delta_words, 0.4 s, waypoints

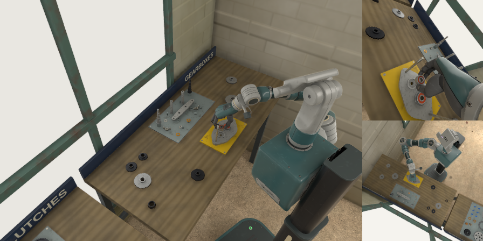R 196 1012 907, 0 100 0, -100 0 6, 21, tips 15 28 124, 24 65 125, 5 64 125, -10 43 56, -22 42 51. Base. Camera 1091, 0 73 68, 100 0 0

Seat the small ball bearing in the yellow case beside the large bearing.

R right 4 down 24 near 2 tipaway 0 close 15t502532487i497483494m500482492r500500500l500500500 B500500500
